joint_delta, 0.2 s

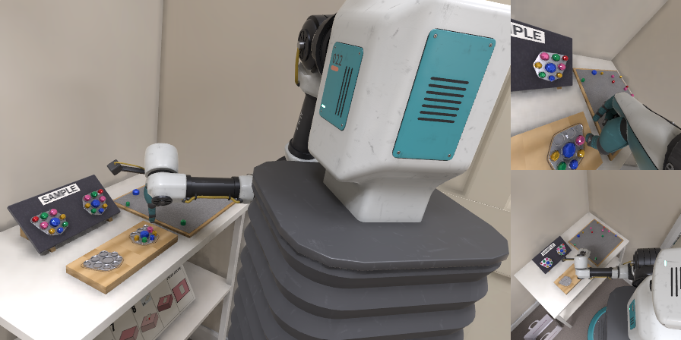R joints -9 16 101 -21 -93 92, 309 -421 66, 0 0 -100, -1 -100 0, 14, tips 15 26 125, 15 67 125, 6 44 74, -10 40 66, -21 39 60. Torso joints 454. Base. Camera 316 467 591, -27 -88 -38, -96 23 15

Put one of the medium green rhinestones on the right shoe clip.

R439620511616499595501t500500500i500500500m500500499l501500500 B500500500
